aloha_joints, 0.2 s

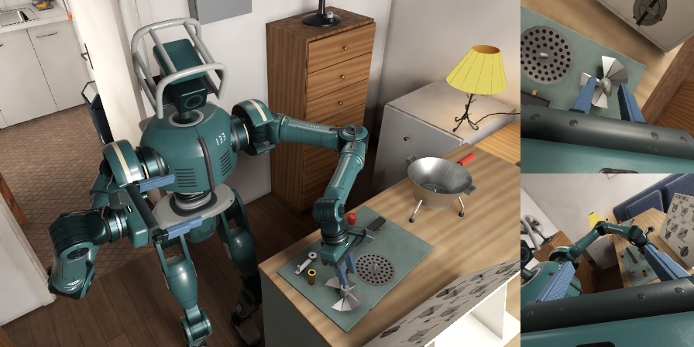R joints 69 40 -14 91 -50 88 -15, 424 -168 457, -8 99 -15, 97 4 -25, 110. L joints 92 39 -94 95 -108 83 79, 552 194 105, 31 13 -94, 36 -93 0, 36. Torso joints 433. Base. Camera 1027 -327 978, -69 39 -61, 52 85 -4
[1.606, 0.673, -1.640, 1.662, -1.888, 1.456, 1.383, 0.33, 1.197, 0.690, -0.249, 1.597, -0.870, 1.535, -0.267, 1.00, 0.433, 0.000, 0.000, 0.000]

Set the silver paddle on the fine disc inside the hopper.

[1.595, 0.673, -1.645, 1.662, -1.898, 1.445, 1.388, 0.33, 1.197, 0.690, -0.248, 1.597, -0.870, 1.535, -0.267, 1.00, 0.433, 0.000, 0.000, 0.000]
